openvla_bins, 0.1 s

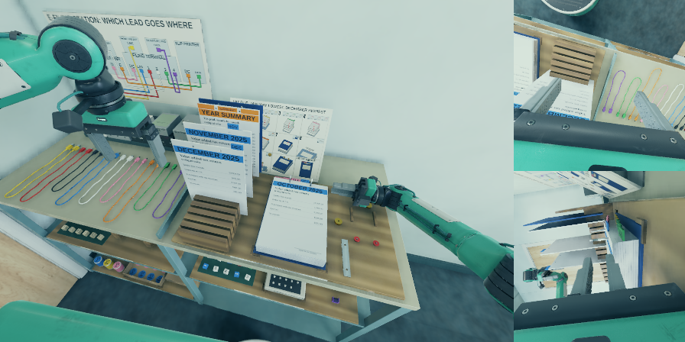R 290 64 787, -97 -16 20, 4 69 73, 21. L -260 -29 455, 0 71 70, -99 -11 11, 110. Base. Camera 679, 0 -71 -70

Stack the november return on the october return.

129 122 122 134 129 127 36 128 128 128 128 128 128 255 128 128 128
